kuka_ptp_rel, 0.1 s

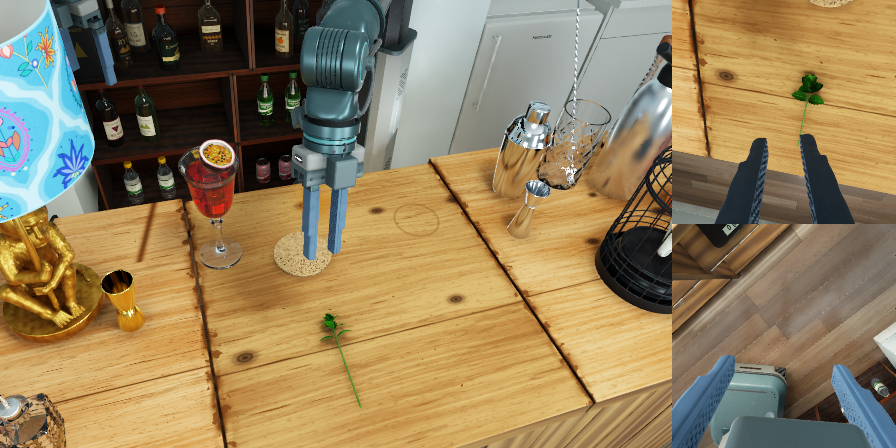R joints 0 153 189 0 -90 0, 794 -169 1164, 0 0 -100, 0 -100 0, 80. L joints 14 234 237 -4 -72 46, 968 408 1176, 29 14 -95, -83 54 -17, 26. Torso joints 914. Camera 1382 600 1688, -64 -27 -72, -46 89 7

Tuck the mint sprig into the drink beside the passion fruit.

L: PTP_REL {A1 -0.08, A2 0.3, A3 0.3, A4 -2.70, A5 1.78, A6 -1.44}
